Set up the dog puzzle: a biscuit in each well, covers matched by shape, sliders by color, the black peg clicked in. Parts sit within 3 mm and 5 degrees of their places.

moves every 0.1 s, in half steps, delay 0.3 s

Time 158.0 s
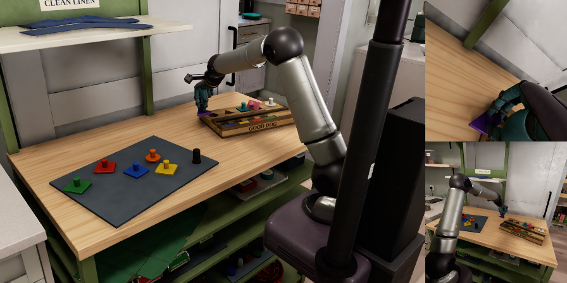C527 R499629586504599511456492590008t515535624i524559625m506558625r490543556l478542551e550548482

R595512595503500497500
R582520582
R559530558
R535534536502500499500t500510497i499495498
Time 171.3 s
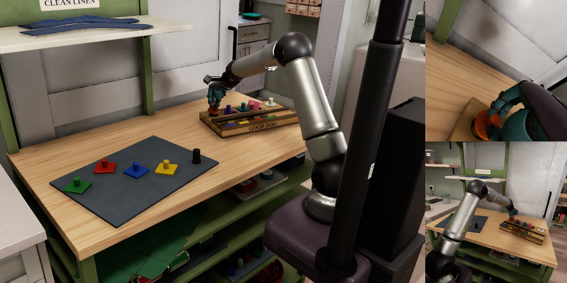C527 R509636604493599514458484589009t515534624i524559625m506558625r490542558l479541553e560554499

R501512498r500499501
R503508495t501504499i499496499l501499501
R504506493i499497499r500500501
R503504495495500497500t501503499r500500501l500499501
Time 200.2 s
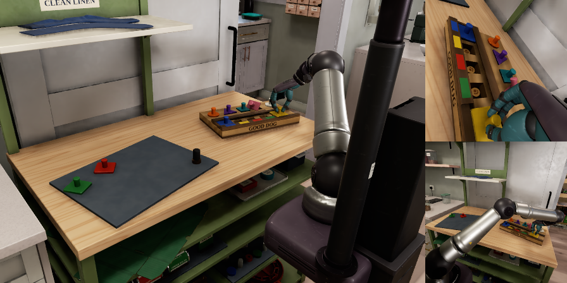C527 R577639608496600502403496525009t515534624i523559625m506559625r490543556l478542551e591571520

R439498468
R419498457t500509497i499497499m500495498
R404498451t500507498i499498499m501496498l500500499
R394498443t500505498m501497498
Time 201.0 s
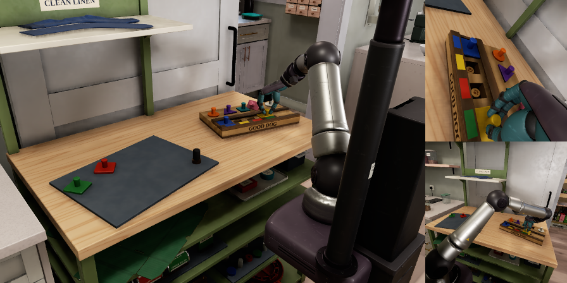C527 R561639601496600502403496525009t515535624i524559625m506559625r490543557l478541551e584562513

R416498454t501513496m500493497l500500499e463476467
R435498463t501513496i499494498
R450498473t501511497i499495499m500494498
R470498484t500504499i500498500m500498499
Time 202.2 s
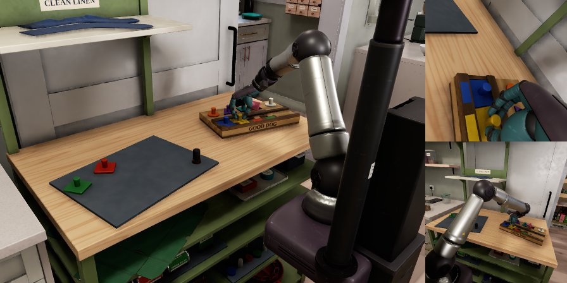C527 R534639587496600502403496525015t515532624i524561625m507562625r489542557l478542552e573553503

Rr500501504
R502500499r500500502l500500502
Rr500500502
Rl501500502
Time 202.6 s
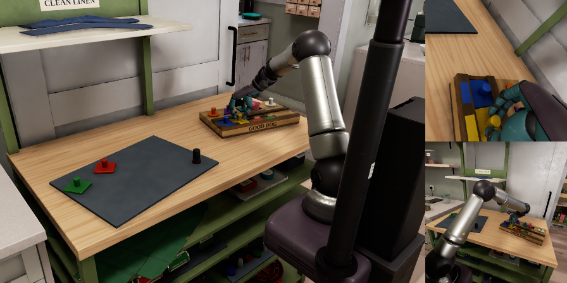C527 R534639587496600502403496525018t515530624i524563625m507563625r490541562l478540556e573553503

Rr500500502
Rr500499501
Rr500499501l500499501
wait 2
R501492498
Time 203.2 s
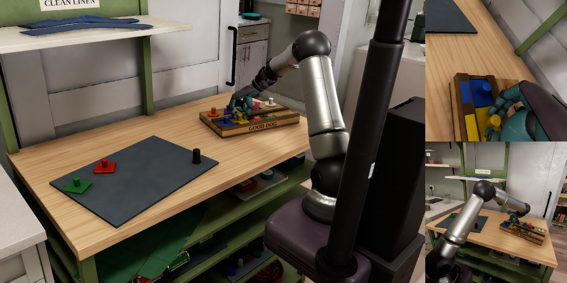C527 R534639587496600502403496525019t515530624i524564625m507563625r490541565l479540558e573553503

R501486498t500495501i500505500m500506500
R501470498
R496458493500502500500
R472452475
R443454454500504500500
R411464432500508500500
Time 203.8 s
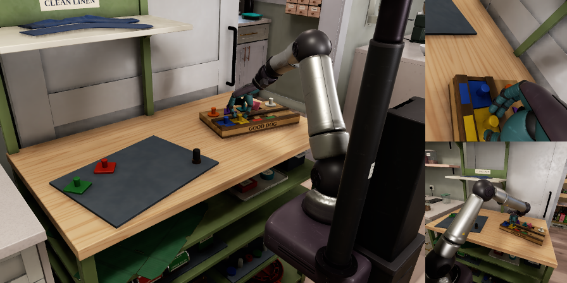C527 R534637587496600502403496525027t515526625i524568625m507569625r490540566l478539559e573553502

R390476417500510500500
R382488409500512500500
R378494404500512500500
R378498404500514500500
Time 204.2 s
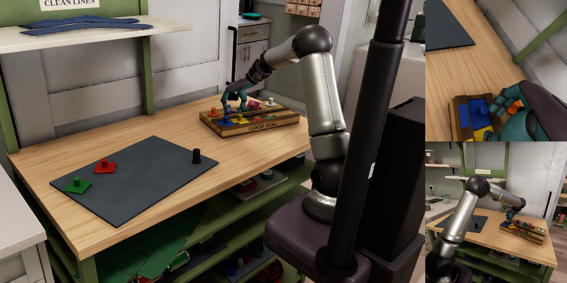C527 R525630580496600502404496527029t515525625i524568625m507569625r490540566l478539559e571549496

R376498405500514500500
R376498405500514500500e460488443
R376498405501514502500e459492445
R376498405501514502500e456494448
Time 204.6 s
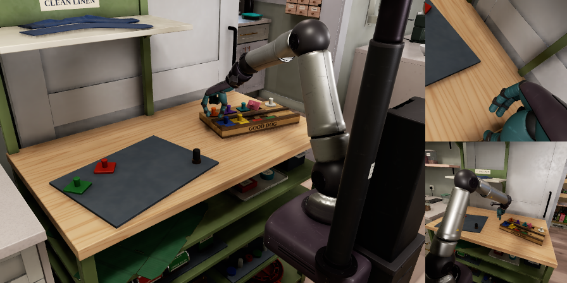C527 R506630566497600502406496534029t515525625i524568625m507569625r490540566l478539559e567544486

R376498405501512502500e454498451
R378498404500512500500
R378498404500512500500
R376498405500514500500
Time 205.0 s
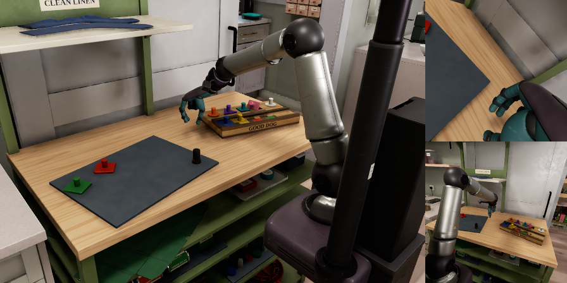C527 R486630552497600502409496541029t515525625i524568625m507569625r490540566l478539559e560542477

R376498405500514500500
R376498405500514500500
R379498406501514502500
R379498406501514502500
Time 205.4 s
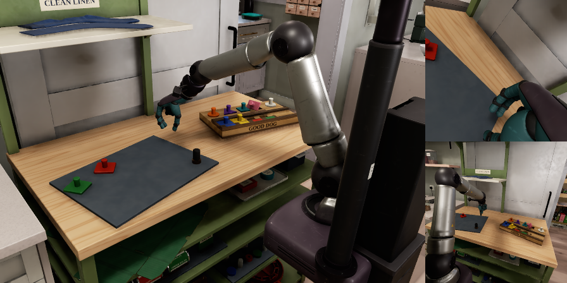C527 R467630537497600502412496547029t515525625i524568625m507569625r490540566l478539559e552543469

R379498406501514502500
R376500405498514501500
R379504406498512501500e416558433
R389516414500512500500
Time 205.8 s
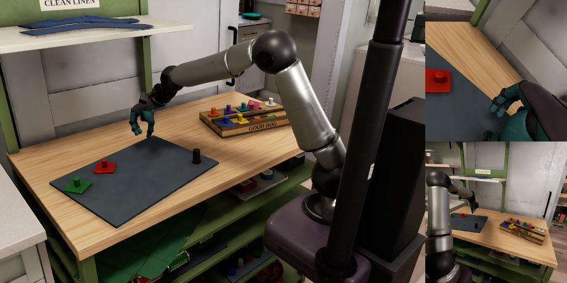C527 R447630523497600502416496553029t515525625i524568625m507569625r490540566l478539559e541547460

R405528424
R434538446501506502500
R461542468
R483532486
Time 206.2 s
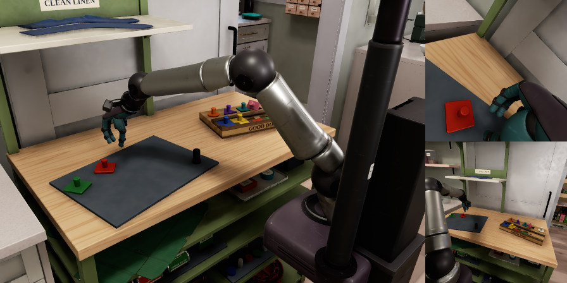C527 R428631509498600502419497559029t515525625i524568625m507569625r490540566l478539559e528555451

hold
hold
R502500499500500500500
hold
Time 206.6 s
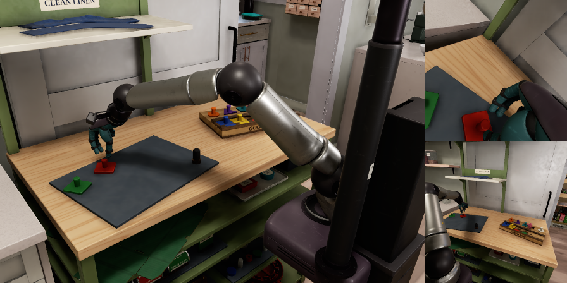C527 R421637503497600502421496561029t515525625i524569625m507569625r490540566l478539559e521561446

hold
R504510501
R504524501
R504534501
R504538501
R504532501
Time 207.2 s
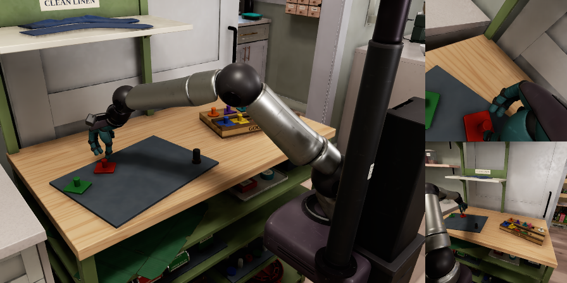C527 R421638503497600502421497561029t515525625i524569625m507569625r490540566l478539559e521562446

R504524501t500508500i500495500m500494500
R504514501m500489500
Ri500495500m500495500
Rt500504500i500495500m500495500
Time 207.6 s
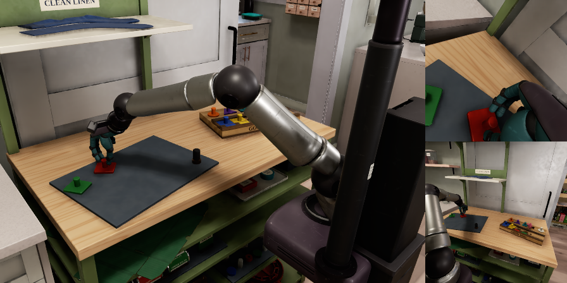C527 R421644503497600502421497561029t515525625i524569625m507569625r490540566l478539559e519563446

R502500499t500501500i500499500m500499500
Rt501509497i499496499m499494498r500500499
Rt502517494i499493497m499491496r500500497l501500497
Rt501511497i499495499m500494498
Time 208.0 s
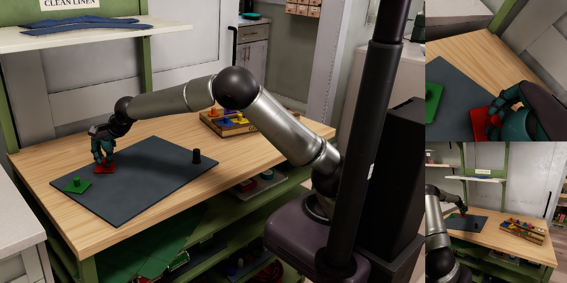C527 R421646503497600502421497561014t515533625i524562626m507561626r490540566l478539559e519564447

Ri499496499m500494498r500500497
Rt500510497i499495499r500500497l501501498
Rt500509497i500496499l501501498
Rt500507498i500497499m500496498r500500497l500501498
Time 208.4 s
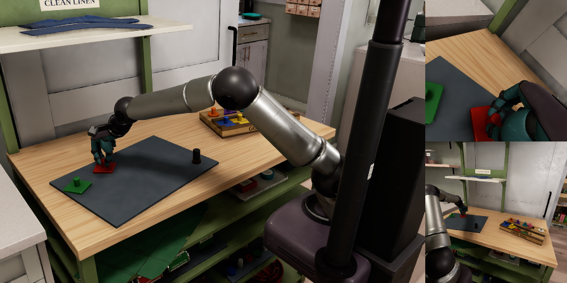C527 R421646503497600502421497561009t516536624i524560625m506559625r490540564l479539557e519564447

Rt500506498i500498499l500500498
R504498501t499505498m500497498r500501497l500500498
Rt499504499m500497499l500501499
Rt499506498
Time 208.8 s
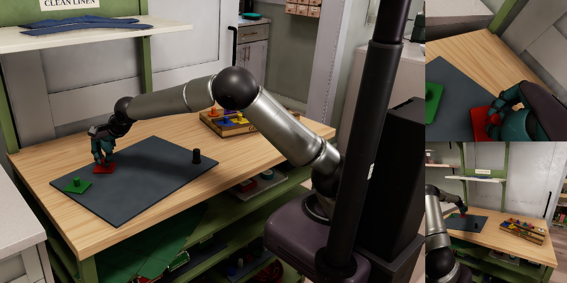C527 R421646503497600502421497561009t516536624i524560625m506559625r490540561l479540555e519564447

R504496501t500509497i499497499m499495498r500502499l500501499
Rt501510497
Ri499496499m500494498r499501499
Rt501511497i499495499m500493498l500500499
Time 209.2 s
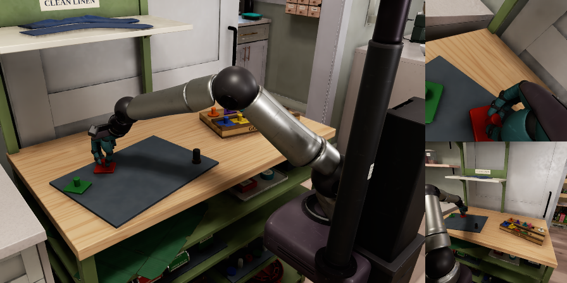C527 R421646503497600502421497561010t515535624i524560625m507559625r490541558l478541553e519564447

Ri499495498m500493497
R504488499r500501499
R504472501t500509497i499496499m500495498
R509446504t500508497i500497499
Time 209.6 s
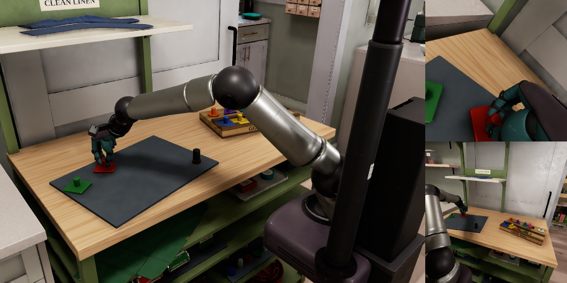C527 R421646503497600502421497561009t515536624i523560625m506559626r490543557l478542552e519564447

R517420510500498500500
R538406524500496500500
R565406544500494500500i499497499
R593426560500492500500t500511497i499496499m499494497
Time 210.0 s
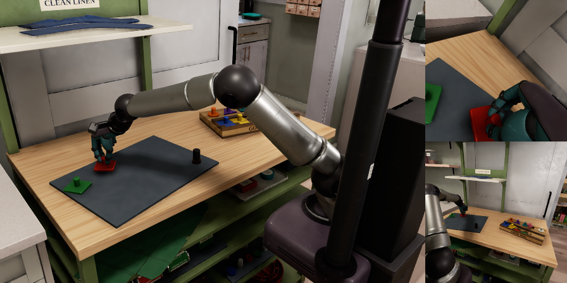C527 R422643503497600502421497561009t515535624i523560625m507559626r490543556l478542551e520562447

R611452574500490500500t501512497i499495499m499493497
R621476579500490500500
R626488582500490500500
R629496583500490500500t500509497i499496499m500495498
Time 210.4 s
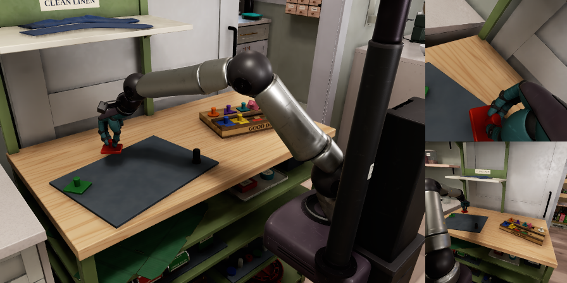C527 R429629509497600502419496559009t515535624i524560625m506559625r490543556l478542551e528554450

R629496585500490500500t500506498i499497499m500496498e574466547
R629498585500490500500t500504498i499498499m500497498
R629498585500490500500t500503499i500499499m500497499r500499502l501500501
R629498585500490500500t500505499l501499502
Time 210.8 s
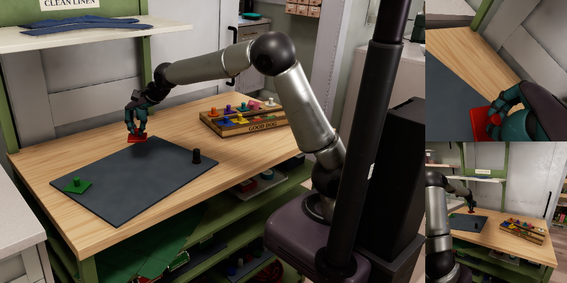C527 R446626520497600502416496555009t515536624i524560625m506559625r490543556l478542551e541546458

R629498585500490500500t500509497i500497499m500496498
R629498585500490500500t501514496i499494499m500493497
R629498585500490500500t500512496r500500499l500501499
R629498585500490500500r500501498
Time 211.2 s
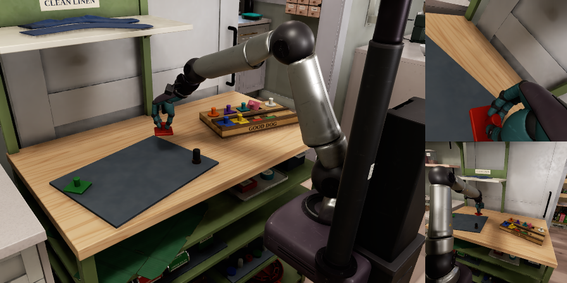C527 R468626535497600502413496550010t515535624i524560625m506559625r490542557l478541552e553542465

R629498583500490500500t500510497i499496498m500494497
R629498583500490500500t500508498m500495498l500500499
R629498585500490500500t500506498i499497499e523508543
R627498586500488500500i499498499
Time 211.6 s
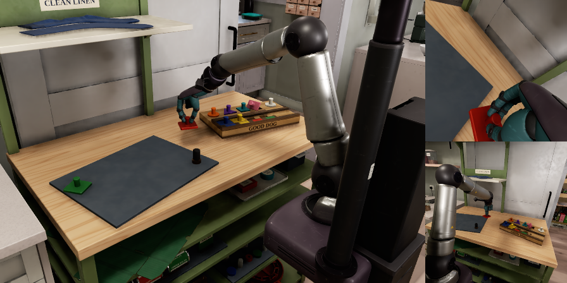C527 R485626547497600502411496545009t515536624i524560625m506559625r490542558l478541552e561540471

R627498586500488500500
R627498584500490500500t501508498
R629498585500490500500t501510497i500496499m499494498
R629500585500490500500t501512496i499495499m499493497
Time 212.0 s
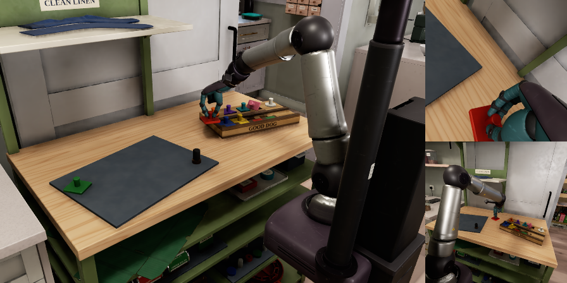C527 R507626561497600501408497540009t515535624i523560625m507559625r490543556l478541551e566541478

R629500585500490500500
R629500583500490500500
R629498583500490500500t500510497m500494497
R629498583500490500500
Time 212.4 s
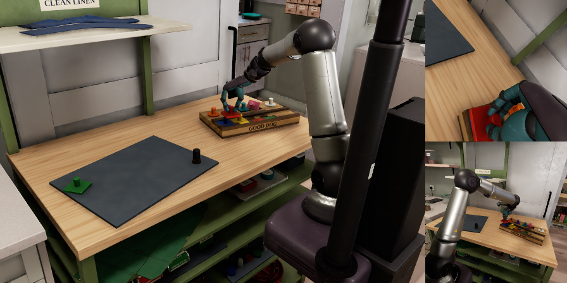C527 R527626575497600501406497534009t515536624i524560625m506559625r490543556l478541551e570544487

R629498583500490500500t500509497e539558582
R629502583500490500500i500496499m500495498
R626504582500492500500t500508498
R619512578500494500500
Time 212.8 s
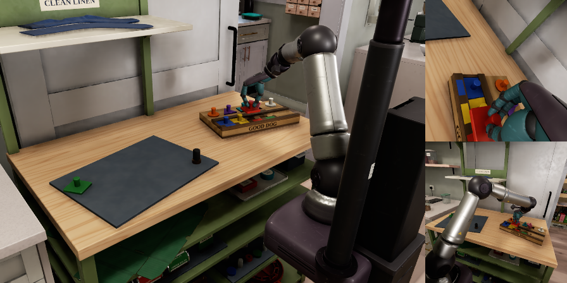C527 R547626588496600501404496529009t515536624i523560625m506558625r490543556l478541551e576550499

R608524569502496499500
R584536553502496499500t500507498i499497499m500496498
R553544532t500506498i499498499
R527538515t500505498m500497498l501500501
